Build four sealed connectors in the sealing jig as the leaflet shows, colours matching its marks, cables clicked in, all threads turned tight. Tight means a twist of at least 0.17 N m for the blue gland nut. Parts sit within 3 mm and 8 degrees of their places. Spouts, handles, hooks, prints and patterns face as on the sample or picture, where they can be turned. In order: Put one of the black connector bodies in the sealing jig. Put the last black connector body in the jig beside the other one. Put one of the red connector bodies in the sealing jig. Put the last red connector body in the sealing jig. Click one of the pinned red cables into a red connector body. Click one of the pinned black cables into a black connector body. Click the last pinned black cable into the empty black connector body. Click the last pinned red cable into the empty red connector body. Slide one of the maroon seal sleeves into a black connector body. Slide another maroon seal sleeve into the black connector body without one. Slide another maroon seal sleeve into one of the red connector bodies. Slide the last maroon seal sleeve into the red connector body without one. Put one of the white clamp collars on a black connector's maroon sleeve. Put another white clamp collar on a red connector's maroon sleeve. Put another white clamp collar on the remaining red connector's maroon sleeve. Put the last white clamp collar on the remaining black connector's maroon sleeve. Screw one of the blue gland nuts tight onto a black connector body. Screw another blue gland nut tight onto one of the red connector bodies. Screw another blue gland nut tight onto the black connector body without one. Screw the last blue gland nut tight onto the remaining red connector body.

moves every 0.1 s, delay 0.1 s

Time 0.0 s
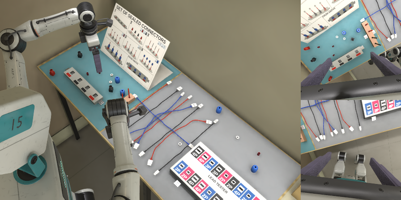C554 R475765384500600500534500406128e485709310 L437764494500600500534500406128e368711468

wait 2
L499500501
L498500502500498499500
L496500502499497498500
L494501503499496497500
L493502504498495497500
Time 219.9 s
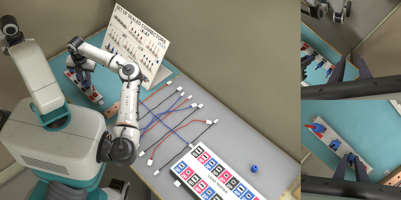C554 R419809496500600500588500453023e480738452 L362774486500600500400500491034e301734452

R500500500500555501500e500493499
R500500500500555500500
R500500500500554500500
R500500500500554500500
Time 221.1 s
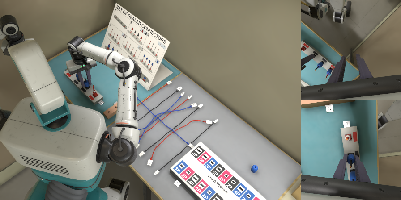C554 R419809496500600500404500473023e478730450 L362774486500600500400500491034e301734452

R500500500500554500500
R500500500500554500500
R500500500500554499500e493489496
R500500500500554499500
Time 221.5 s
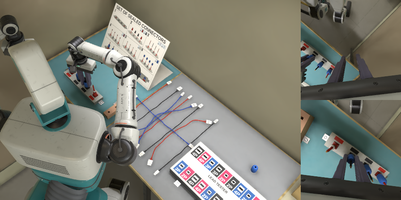C554 R419809496500600500415500552023e476726449 L362774486500600500400500491034e301734452

R500500500500555500500
R500500500500555500500
R500500500500554500500
R500500500500554500500
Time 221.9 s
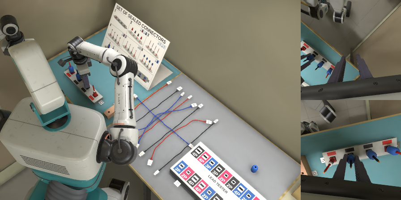C554 R419809496500600500481500598023e473722447 L362774486500600500400500491034e301734452

R500500500500554500500
R500500500500542500500
R500500500500520500500
hold
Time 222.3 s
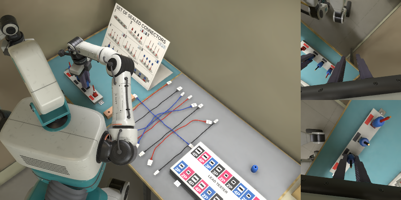C554 R419809496500600500538500592023e471720446 L362774486500600500400500491034e301734452

hold
R500500500500500500510
hold
hold
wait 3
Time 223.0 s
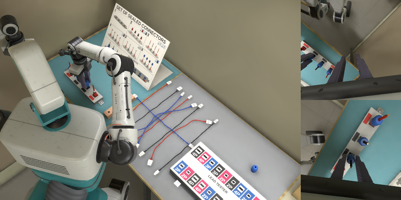C554 R419809496500600500539500592033e471720446 L362774486500600500400500491034e301734452

R500500500500496500500
R500500500500477500500
R501500500500457500500
R500500500500447500500
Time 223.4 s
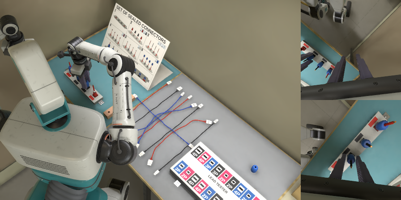C554 R419809496500600500506500600033e473721447 L362774486500600500400500491034e301734452

R500500500500445500500
R500500500500446500500e503507503
R500500500500446499500
R499500500501445500500
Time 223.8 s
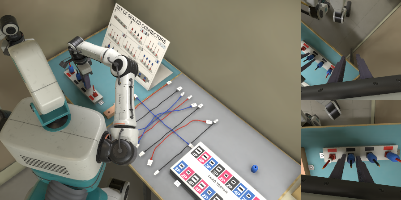C554 R419809496500600500430500571033e475725448 L362774486500600500400500491034e301734452

R500500500500446500500
R501500500500446500500
R500500501500446500500
R500500500500446500500
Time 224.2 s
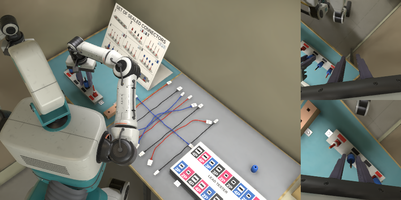C554 R419809496500600500400500497033e477729449 L362774486500600500400500491034e301734452

R500500500500445500500
R500500500500445500500
R500500500500446500500
R500500500500446500500
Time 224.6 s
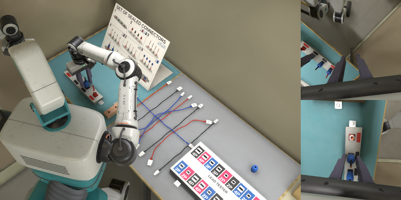C554 R419809496500600500435500424033e478733450 L362774486500600500400500491034e301734452

R500500500500445500500
R500500500500445500500e502502500
R500501500500446500500
R500500500500446500500
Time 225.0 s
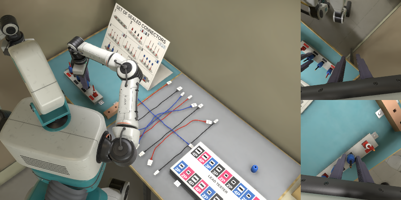C554 R419809496500600500512500401033e479735451 L362774486500600500400500491034e301734452

R500500500500446500500
R500500500500446500500
R499500500500445500500
R500500500500445500500
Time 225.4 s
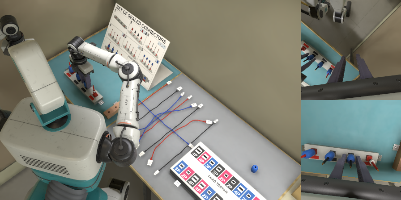C554 R419809496500600500581500442033e480738452 L362774486500600500400500491034e301734452

R500500500500446500500
R500500500500446500500
R500500500500445500500
R500500500501445500500
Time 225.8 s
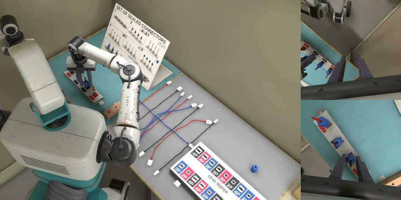C554 R419809496500600500598501521033e480740452 L362774486500600500400500491034e301734452

R500500500501450500500
R500500500500469499500
R500500500500489499500
hold
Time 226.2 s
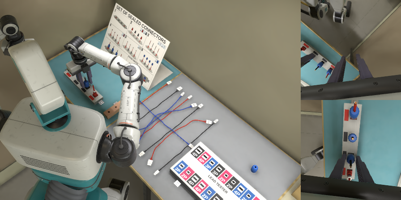C554 R419809496500600500577500564033e480741452 L362774486500600500400500491034e301734452

hold
R500500500500500500479
hold
hold
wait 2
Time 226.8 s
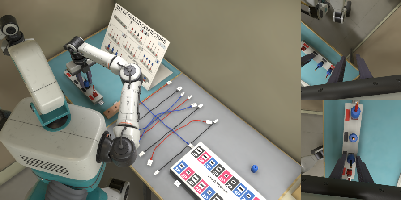C554 R419809496500600500577500564024e480741452 L362774486500600500400500491034e301734452

hold
R500500500500504500500
R500500500500523500500
R500500500500544500500
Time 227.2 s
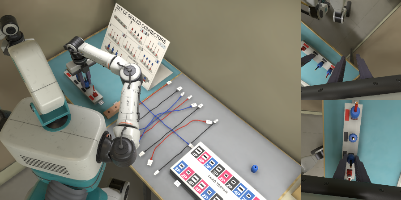C554 R419809496500600500581500559023e480741452 L362774486500600500400500491034e301734452

R500500500500553500500e499494499
R500500500500554500500
R500500500500554500500
R500500500500554501500
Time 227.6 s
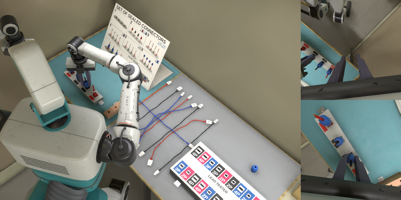C554 R419809496500600500599500484023e480739452 L362774486500600500400500491034e301734452

R500500500500554501500
R500500500500555500500
R500500500500555500500e498493499
R500500500500554500500
